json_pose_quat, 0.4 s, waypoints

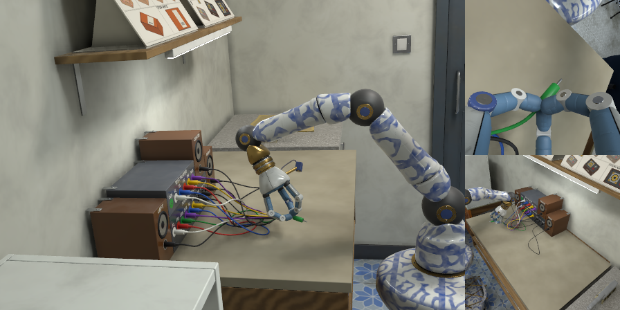R 445 101 62, -51 18 -84, -11 96 27, 2, tips 0 -10 132, 6 3 129, -8 6 132. Base. Camera 84 1413 687, 35 -89 -30, -93 -34 -8
{"arm": {"position": [0.445, 0.101, 0.062], "rotation": [0.258, 0.090, -0.955, -0.119], "gripper": 0.002, "thumb": [0.000, -0.010, 0.132], "index": [0.006, 0.003, 0.129], "middle": [-0.008, 0.006, 0.132]}, "base": [0.000, 0.000, 0.000]}

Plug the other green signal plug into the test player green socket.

{"arm": {"position": [0.449, 0.130, 0.091], "rotation": [0.231, 0.000, -0.964, -0.132], "gripper": 0.000, "thumb": [0.000, -0.005, 0.128], "index": [0.002, 0.002, 0.127], "middle": [0.000, 0.000, 0.126]}}
